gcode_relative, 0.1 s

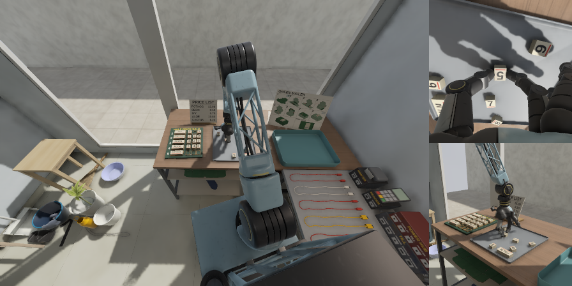R 697 -127 32, 4 0 -100, 98 -19 4, 23, tips 0 -25 176, 30 119 161, 0 21 178, -30 119 162. Camera 13 181 908, 60 -18 -78, -29 -96 0

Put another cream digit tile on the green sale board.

G91 G1 X0.0 Y0.0 Z0.9 A0.0 B0.0 C0.0 S8.3
